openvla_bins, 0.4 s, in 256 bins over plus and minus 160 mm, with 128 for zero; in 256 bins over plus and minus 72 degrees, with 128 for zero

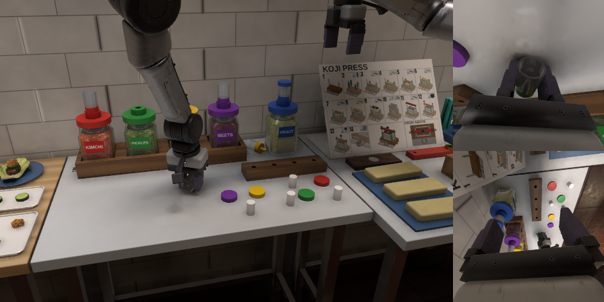R 308 -281 957, 0 90 43, 31 41 -86, 94. L -95 85 955, 5 83 56, -95 -13 27, 35. Base. Camera 515, 0 -90 -44

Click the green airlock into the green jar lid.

128 128 128 128 128 128 255 114 68 113 129 129 131 67 128 128 128
